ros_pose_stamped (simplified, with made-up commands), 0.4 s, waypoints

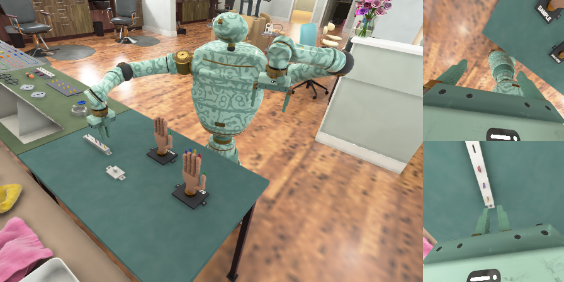R 483 -477 87, -1 0 -100, -93 38 1, 17. L 391 223 343, 0 1 -100, 0 -100 -1, 110. Base. Camera 1256 188 749, -80 -16 -58, -25 97 7
right_pose: {position: {x: 0.4826, y: -0.4771, z: 0.0867}, orientation: {x: 0.557, y: -0.831, z: -0.003, w: 0.002}}
right_gripper: {position: 0.0170}
left_pose: {position: {x: 0.3906, y: 0.2227, z: 0.3426}, orientation: {x: -1.000, y: 0.000, z: 0.000, w: 0.003}}
left_gripper: {position: 0.1100}
base: {forward: 0.0000, left: 0.0000, turn_left: 0.000}

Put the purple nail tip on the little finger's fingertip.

right_pose: {position: {x: 0.4766, y: -0.5246, z: 0.0676}, orientation: {x: 0.557, y: -0.831, z: 0.001, w: 0.002}}
base: {forward: -0.0001, left: 0.0000, turn_left: 0.000}
